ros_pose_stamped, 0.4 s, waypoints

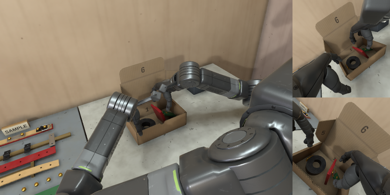R 498 -32 113, 13 4 -99, 99 -2 13, 64, tips 15 8 124, 24 84 125, 6 90 126, -10 41 64, -22 40 59. L 464 126 127, 1 -19 -98, -92 39 -9, 85, tips 15 3 124, 24 -97 125, 7 -96 125, -10 -40 66, -21 -39 60. Base. Camera -44 433 658, 66 -48 -58, -63 -77 -10
right_pose: {position: {x: 0.4984, y: -0.0317, z: 0.1127}, orientation: {x: 0.713, y: 0.698, z: 0.061, w: 0.033}}
right_gripper: {position: 0.0638}
right_thumb: {thumb_x: 0.0152, thumb_y: 0.0082, thumb_z: 0.1242}
right_index: {index_x: 0.0236, index_y: 0.0844, index_z: 0.1255}
right_middle: {middle_x: 0.0063, middle_y: 0.0896, middle_z: 0.1257}
right_ring: {ring_x: -0.0100, ring_y: 0.0408, ring_z: 0.0644}
right_little: {little_x: -0.0217, little_y: 0.0396, little_z: 0.0586}
left_pose: {position: {x: 0.4642, y: 0.1263, z: 0.1267}, orientation: {x: 0.547, y: -0.832, z: 0.084, w: 0.048}}
left_gripper: {position: 0.0848}
left_thumb: {thumb_x: 0.0152, thumb_y: 0.0033, thumb_z: 0.1239}
left_index: {index_x: 0.0241, index_y: -0.0970, index_z: 0.1251}
left_middle: {middle_x: 0.0067, middle_y: -0.0960, middle_z: 0.1251}
left_ring: {ring_x: -0.0098, ring_y: -0.0405, ring_z: 0.0663}
left_little: {little_x: -0.0210, little_y: -0.0393, little_z: 0.0598}
base: {forward: 0.0000, left: 0.0000, turn_left: 0.000}

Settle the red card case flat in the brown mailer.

right_pose: {position: {x: 0.4673, y: -0.1209, z: 0.1221}, orientation: {x: 0.710, y: 0.698, z: 0.091, w: -0.006}}
right_gripper: {position: 0.0826}
right_thumb: {thumb_x: 0.0151, thumb_y: -0.0026, thumb_z: 0.1245}
right_index: {index_x: 0.0237, index_y: 0.0961, index_z: 0.1258}
right_middle: {middle_x: 0.0063, middle_y: 0.0967, middle_z: 0.1253}
right_ring: {ring_x: -0.0100, ring_y: 0.0408, ring_z: 0.0663}
right_little: {little_x: -0.0214, little_y: 0.0396, little_z: 0.0587}
left_pose: {position: {x: 0.4689, y: 0.0826, z: 0.1213}, orientation: {x: 0.537, y: -0.840, z: 0.073, w: 0.013}}
left_gripper: {position: 0.0852}
left_thumb: {thumb_x: 0.0152, thumb_y: 0.0032, thumb_z: 0.1239}
left_index: {index_x: 0.0242, index_y: -0.0968, index_z: 0.1251}
left_middle: {middle_x: 0.0066, middle_y: -0.0962, middle_z: 0.1251}
left_ring: {ring_x: -0.0099, ring_y: -0.0406, ring_z: 0.0662}
left_little: {little_x: -0.0207, little_y: -0.0393, little_z: 0.0598}
base: {forward: 0.0000, left: 0.0001, turn_left: 0.000}
